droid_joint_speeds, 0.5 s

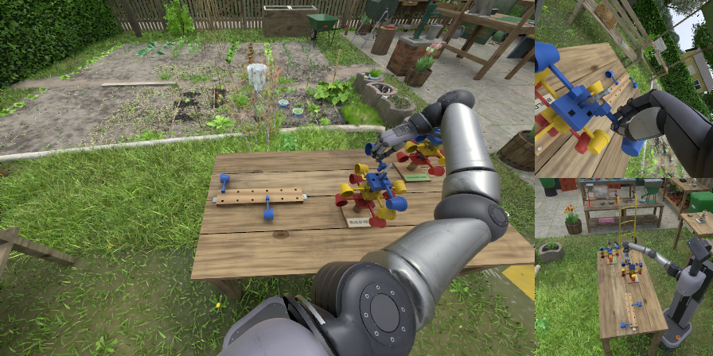R joints 108 101 96 58 -64 -111 -95, 269 -573 252, 9 -1 -100, 48 88 4, 1, tips 13 32 104, 20 46 105, 5 46 105, -8 36 46. Torso joints 759. Base. Head -33 50. Camera 114 -46 647, 54 -35 -77, -54 -84 0

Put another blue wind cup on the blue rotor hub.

[-0.03, 0.01, 0.01, 0.01, 0.02, 0.02, 0.00, 0.99, 0.000, 0.000, 0.000, 0.000, 0.000, 0.000, 0.000, 0.000, 0.000, 0.000, 0.000, 0.000, 0.001, 0.000, 0.000, 0.000, 0.00, 0.00]
